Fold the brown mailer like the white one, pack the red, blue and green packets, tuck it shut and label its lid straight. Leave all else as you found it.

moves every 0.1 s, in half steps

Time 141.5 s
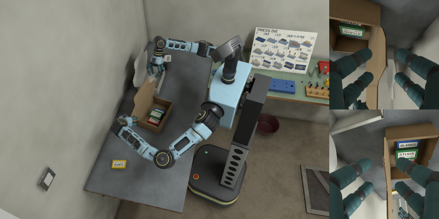C553 R463812554479591464586500449027t519478631i519521631m481522631r481478631e548785580 L427820470510571570401500515026t518521631i519478631m481478631r481522631e483789386

R490560475499504502500t500505500i500494500m500495500r500505500 L509548550t500494500i500505500m500505500r500495500e490520531
R490560475t500505500i500494500m500495500r500505500 L510546548t500494500i500505500m500505500r500495500
R489556477t500505500i500494500m500495500r500505500 L512544545t500494500i500505500m500505500r500495500
R492542483t500505500i500494500m500495500r500505500 L510532534500500500500t500494500i500505500m500505500r500495500
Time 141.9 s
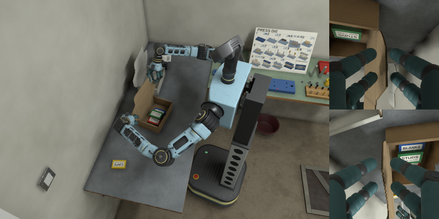C553 R461821550478591464585500447016t519483631i519515631m481517631r481483631e547789578 L428828477510571570401499515015t518514631i519483631m481483631r481517631e482792390

R496526488t500505500i500494500m500495500r500505500 L506520520t500494500i500505500m500505500r500495500
R505512491502506501500t500505500i500494500m500495500r500505500 L512508507502498501500t500494499i500505500m500505500r500495500
R512504491502514501500t500505500i500494500m500495500r500505500 L521504496501494503500t500499499i500505500m500500499r500495500
R521500489501526503500t500505500i500495500m500495500r500505500 L532502494502484504500i500505500m500499500r500495500
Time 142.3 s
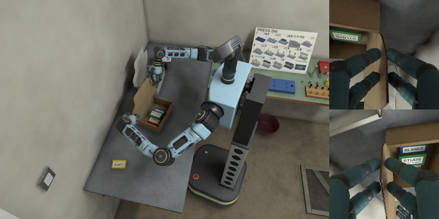C553 R460826548476591465583500445002t519490631i519508631m481511631r481489631e548791577 L430832480509571570401499514003t518509631i519489631m481487631r481511631e483793391

R526498485501538503500t500499500m500499500r500505500 L537500493502474504500t500501500i500505500r500495500
R528500482500544504500i500499499r500505500 L538500495504464505500i500505500r500495500
R524500480500546504500t500510496i500488494m500487494r500510495 L534500498504458505500t500496498i500504498m500506498r500495498
R522500480500548504500t500519491i500478486m500476487r500519488 L532500501505456503500t500488494i500514492m500517492r500486492
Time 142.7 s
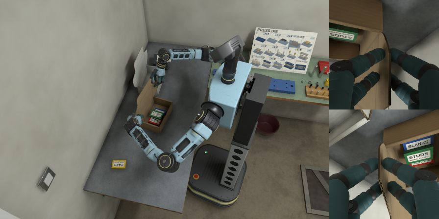C553 R464826546467590472568502427000t519489632i519504631m481511632r481495631e554794580 L435832479494570571400496495001t518511631i519494631m481487631r481505631e488792381

R519500481500548504500t500524487i500471480m500468480r500526481 L531500503505454503500t500482491i500522486m500526487r500478486
R516500482500548507500 L530500505505454503500t500479489i500526483m500528483r500475482
R515500479500548507500t500522488m500470482r500525483 L529500506507454504500i500525483m500527484r500475482
R514500478499548506500 L528502508508454503500m500526485
